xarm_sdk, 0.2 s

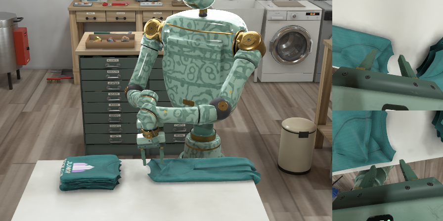R 366 -47 872, -5 6 -100, 58 -81 -8, 62. L 477 37 868, -5 6 -100, 58 -81 -8, 60. Base. Camera 1870 1025 1803, -77 -51 -38, -56 83 1
right.set_servo_cartesian([366.3, -47.4, 872.4, -175.5, 0.1, 35.6])
right.set_gripper_position(478)
left.set_servo_cartesian([477.3, 36.6, 867.8, -175.4, 0.0, 35.9])
left.set_gripper_position(461)
base.move(0.0, 0.0, 0.0)

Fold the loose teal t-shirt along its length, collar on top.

right.set_servo_cartesian([366.7, -47.4, 866.4, -175.4, 0.1, 35.6])
right.set_gripper_position(502)
left.set_servo_cartesian([476.9, 37.3, 862.4, -175.4, 0.0, 36.0])
